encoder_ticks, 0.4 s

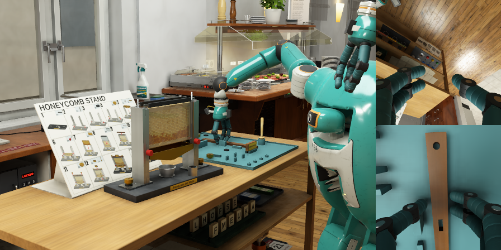R joints 92 136 -115 108 -78 62 -46, 169 -627 23, -1 -1 -100, -86 -50 2, 32, tips 0 -25 145, 12 24 147, -12 24 146. L joints 113 97 -55 109 -63 106 110, 376 324 365, 26 -10 -96, 44 90 3, 38, tips 0 28 146, 12 -27 146, -12 -27 147. Torso joints 469. Base. Camera 1136 1139 480, -41 -89 -19, -91 42 0
3100,3596,741,3279,1158,2748,1526,32,0,-25,145,12,24,147,-12,24,146,3330,3155,1417,3286,1335,3250,3299,38,0,28,146,12,-27,146,-12,-27,147,469,0,0,2048

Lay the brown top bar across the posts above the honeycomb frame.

3100,3595,739,3279,1157,2748,1527,7,0,-18,146,12,15,147,-12,15,146,3331,3154,1418,3286,1336,3251,3300,38,0,28,146,12,-27,146,-12,-27,147,469,0,0,2048
